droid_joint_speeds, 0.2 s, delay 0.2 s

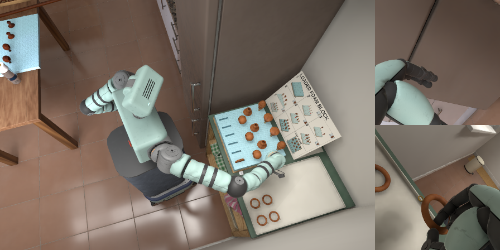R joints 71 68 -86 69 -120 127 -33, 423 -443 905, 1 -1 -100, -100 -4 -1, 1, tips 15 28 90, 16 47 91, 5 37 57. L joints -57 17 0 109 6 0 -6, 83 384 692, 17 29 -94, -98 8 -16, 81, tips 13 10 103, 18 -89 104, 3 -90 105. Torso joints 287. Base. Camera 24 -556 2216, 15 39 -91, 90 -43 -3

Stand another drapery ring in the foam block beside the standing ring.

[-0.36, 0.01, 0.71, 0.25, 0.48, -0.15, 1.45, 1.00, 0.000, 0.000, 0.000, 0.004, -0.009, -0.001, 0.000, 0.000, 0.000, 0.00, 0.00, 0.00, 0.00, 0.00, 0.00, 0.00, 0.00, 0.000, 0.000, 0.000, 0.000, 0.000, 0.000, 0.000, 0.000, 0.000, 0.000, 0.000, 0.000, 0.00]
